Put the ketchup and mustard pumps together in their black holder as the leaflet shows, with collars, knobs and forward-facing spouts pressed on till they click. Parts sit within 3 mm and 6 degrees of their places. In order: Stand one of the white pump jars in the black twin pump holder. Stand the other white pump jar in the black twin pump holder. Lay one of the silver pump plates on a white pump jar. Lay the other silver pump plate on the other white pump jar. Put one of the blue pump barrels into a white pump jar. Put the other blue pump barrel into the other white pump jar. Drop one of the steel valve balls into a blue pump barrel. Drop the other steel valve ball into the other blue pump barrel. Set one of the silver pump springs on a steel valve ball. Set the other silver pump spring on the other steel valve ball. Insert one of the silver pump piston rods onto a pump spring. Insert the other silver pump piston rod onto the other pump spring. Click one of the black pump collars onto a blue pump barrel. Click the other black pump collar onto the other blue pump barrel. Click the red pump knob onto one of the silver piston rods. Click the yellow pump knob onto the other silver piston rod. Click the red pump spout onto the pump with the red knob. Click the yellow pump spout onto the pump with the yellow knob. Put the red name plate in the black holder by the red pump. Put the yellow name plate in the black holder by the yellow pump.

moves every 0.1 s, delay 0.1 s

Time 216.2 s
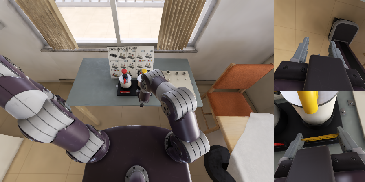C558 R513710379503571571600495501089e519603324 L384671315501600500600499502054e414556292 E500558

R500501498501500504500
R501502498500500507500
R501501498
hold
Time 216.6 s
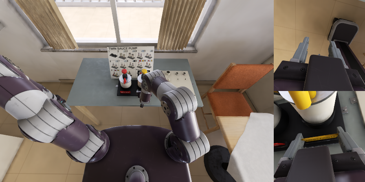C558 R513712378499570571600501501089e520604324 L384671315501600500600499503054e414556291 E500558

R501499498500500501500
hold
hold
R501503499
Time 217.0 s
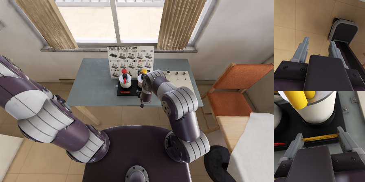C558 R513712378498570571600502501089e521604323 L384671315501600500600499503054e414556291 E500558

R501506498500500500510
hold
R501501498
hold
